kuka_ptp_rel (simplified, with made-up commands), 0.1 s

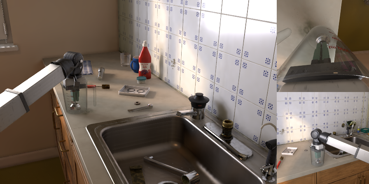R joints -73 105 174 200 0 -109 -60, 192 834 67, -1 -6 -100, -73 -68 5, 3. Camera 813 -348 603, -24 90 -36, 97 25 0

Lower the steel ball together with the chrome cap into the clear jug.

PTP_REL {A1 0.02, A2 -0.06, A3 0.6, A4 0.6, A5 0.09, A6 -0.23, A7 0.01}
GRIP(22.0)
